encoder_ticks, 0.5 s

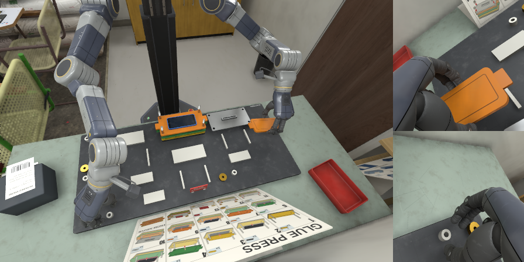R joints 15 75 -66 32 28 -74 70, 727 -291 53, 0 0 -100, 64 -77 0, 31, tips 15 24 124, 23 70 125, 6 70 126, -10 41 66, -21 39 60. L joints 66 59 -69 90 57 -68 11, 556 324 81, 2 -13 -99, -100 7 -3, 57, tips 15 -10 125, 24 -82 125, 6 -82 125, -10 -42 56, -22 -42 51. Torso joints 543. Base. Camera 870 -79 654, -51 18 -84, 25 97 5
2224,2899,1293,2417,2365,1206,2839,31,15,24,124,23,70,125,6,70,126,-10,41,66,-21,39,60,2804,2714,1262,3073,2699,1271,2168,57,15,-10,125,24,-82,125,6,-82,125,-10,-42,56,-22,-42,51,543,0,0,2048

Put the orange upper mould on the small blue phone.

2224,2899,1293,2417,2365,1206,2839,30,15,24,124,23,69,125,6,70,126,-10,41,66,-21,39,60,2727,2726,1237,3237,2592,1169,2399,43,16,-24,123,23,-76,125,6,-74,123,-10,-42,57,-22,-42,51,543,0,0,2048
